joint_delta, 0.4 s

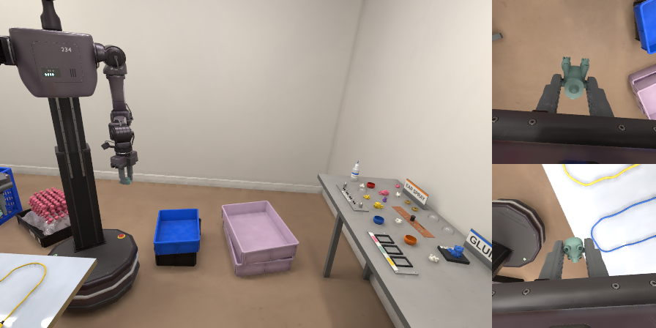R joints 87 35 -125 75 -53 6 -85, 530 -261 141, 0 0 -100, 61 -79 0, 26. L joints -1 2 -14 99 14 -97 36, 440 161 131, 0 0 -100, -59 81 0, 32. Torso joints 919. Base. Camera 1590 -52 690, -74 55 -38, 57 82 8

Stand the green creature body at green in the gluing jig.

R497494499488500506497492 L506498501492499501499492 B510500504
